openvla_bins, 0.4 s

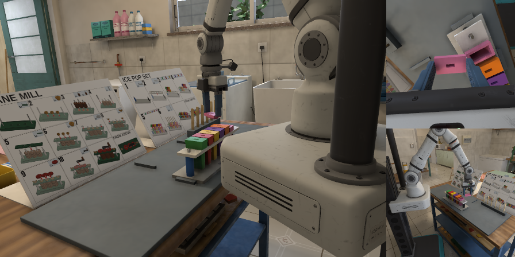R 66 -59 989, 5 96 27, 55 20 -81, 53. Base. Camera 1171, -5 -96 -26

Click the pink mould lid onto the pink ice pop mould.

147 127 99 125 73 113 102 128 128 128
